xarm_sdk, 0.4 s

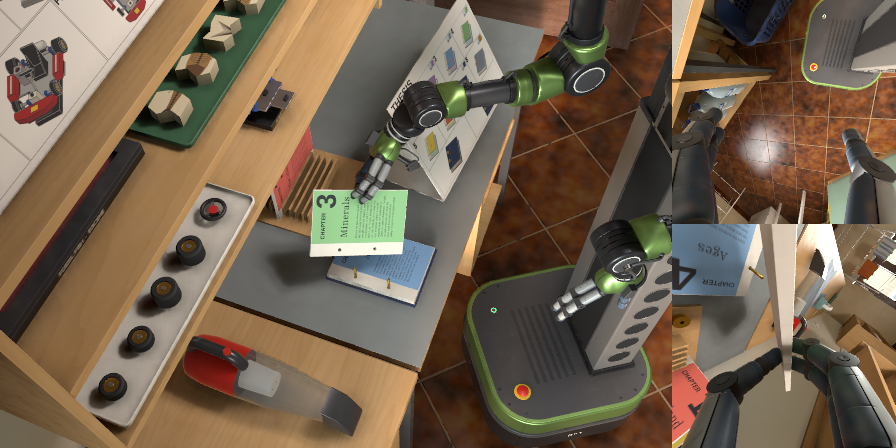R 543 -108 199, 67 60 -43, -20 71 67, 1, tips 0 -9 144, 12 10 146, -12 10 146. L 137 222 118, 28 1 -96, -96 -3 -28, 126, tips 0 75 145, 12 -74 147, -12 -74 147. Base. Camera 670 798 1485, -4 -55 -84, -98 19 -8
right.set_servo_cartesian([542.6, -108.2, 198.9, 122.8, 36.8, 153.2])
right.set_gripper_position(9)
right.move_thumb(0.0, -8.5, 144.0)
right.move_index(11.5, 9.5, 146.0)
right.move_middle(-11.5, 10.1, 146.0)
left.set_servo_cartesian([136.7, 222.4, 118.3, -163.9, 0.1, -88.1])
left.set_gripper_position(850)
left.move_thumb(0.0, 75.2, 145.4)
left.move_index(11.5, -74.1, 146.5)
left.move_middle(-11.5, -74.1, 146.5)
base.move(0.0, 0.0, 0.0)

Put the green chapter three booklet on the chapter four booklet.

right.set_servo_cartesian([508.1, -77.5, 176.6, 107.8, 23.1, 128.6])
right.set_gripper_position(0)
right.move_thumb(0.0, 18.4, 128.0)
right.move_index(11.5, -14.4, 133.0)
right.move_middle(-11.5, -14.8, 133.0)
